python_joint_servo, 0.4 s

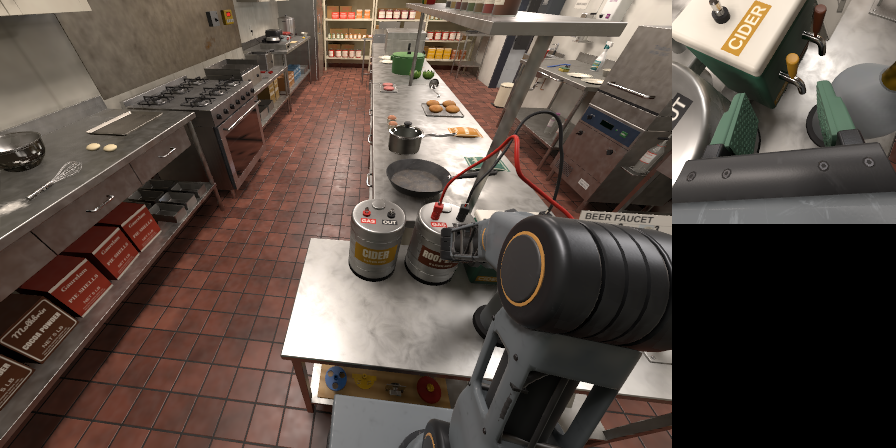R joints 7 14 123 -96 44 123, 508 -186 1037, 45 -75 -49, -82 -56 10, 58. Torso joints 493. Base. Camera 23 176 1528, 74 8 -67, 11 -99 0
arm.servo_j([0.124, 0.247, 2.152, -1.671, 0.764, 2.151])
arm.gripper.move(0.058)
torso.move(0.493)
base.move(0.000, 0.000, 0.000)

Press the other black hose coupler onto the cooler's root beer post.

arm.servo_j([-0.054, 0.146, 2.247, -1.292, 0.890, 2.152])
